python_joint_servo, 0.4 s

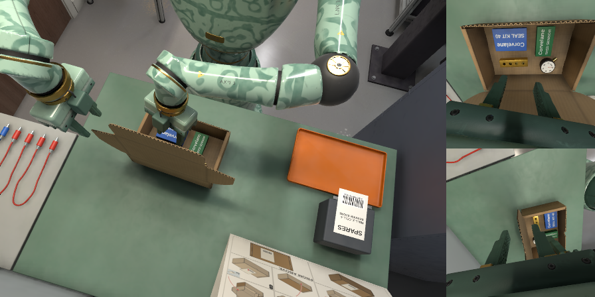R joints 96 26 -72 78 131 -126 6, 573 -134 1015, 0 11 -99, -100 0 0, 40. L joints 98 15 -96 96 106 -95 96, 506 9 913, 19 -5 -98, 26 97 0, 48. Torso joints 281. Base. Camera 741 188 1591, -34 -6 -94, -33 94 6
right.servo_j([1.676, 0.451, -1.254, 1.361, 2.294, -2.195, 0.105])
right.gripper.move(0.040)
left.servo_j([1.718, 0.268, -1.674, 1.670, 1.852, -1.661, 1.675])
left.gripper.move(0.048)
torso.move(0.281)
base.move(0.000, 0.000, 0.000)

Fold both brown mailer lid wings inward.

left.servo_j([1.743, 0.421, -1.608, 1.787, 1.945, -1.711, 1.342])
left.gripper.move(0.040)
